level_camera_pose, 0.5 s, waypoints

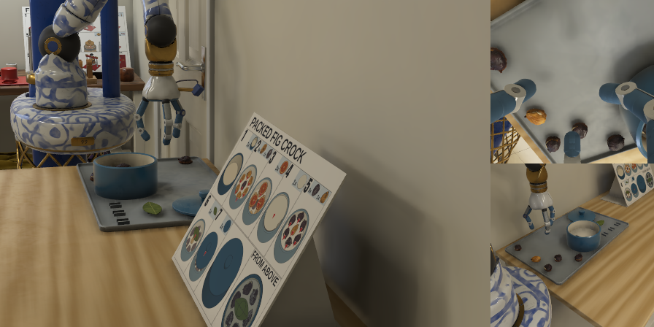R -196 438 1934, 0 100 0, -63 0 -77, 67, tips 0 -48 147, 33 19 147, -33 19 147. Base. Camera 1341, 0 25 97, 100 -1 0
R451610733500600500437500423067t500500500i500500500m500500500 B500500500

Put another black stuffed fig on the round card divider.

R459610751500600500405500469039t500517500i490494500m510494500
